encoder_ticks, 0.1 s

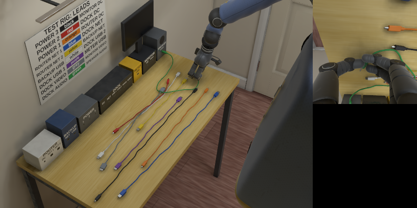R joints 73 68 -112 86 -40 -8 17, 692 -653 21, 21 0 -98, 0 100 0, 0, tips 0 -12 158, 15 2 158, -15 14 160. Torso joints 922. Base. Camera -13 810 1370, 39 -61 -69, -84 -55 0
2878,2827,769,3032,1598,1957,2238,0,0,-12,158,15,2,158,-15,14,160,922,0,0,2048

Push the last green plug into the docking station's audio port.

2888,2834,775,3042,1582,1956,2238,0,0,-7,156,15,0,157,-15,6,157,922,0,0,2048
